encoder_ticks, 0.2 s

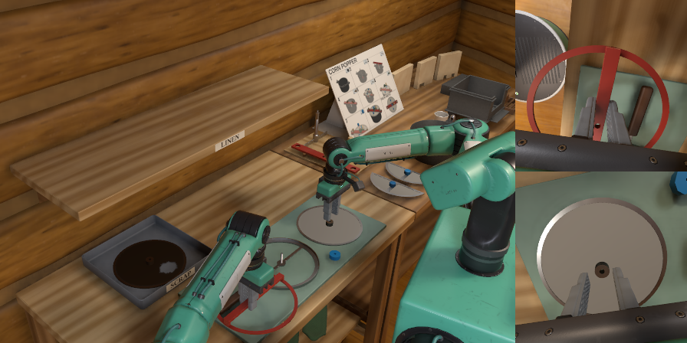R joints 103 78 -107 114 -89 85 -133, 484 -439 56, -1 0 -100, 21 98 0, 32. L joints 88 26 -83 110 90 -96 -17, 496 38 101, 0 0 -100, 98 -20 0, 15. Torso joints 525. Base. Camera 47 826 1010, 41 -75 -52, -87 -49 1
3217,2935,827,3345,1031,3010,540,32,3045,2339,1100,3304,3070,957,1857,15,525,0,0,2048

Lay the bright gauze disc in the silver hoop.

3192,2929,819,3343,1009,2982,546,32,3045,2339,1101,3305,3071,957,1857,8,525,0,0,2048
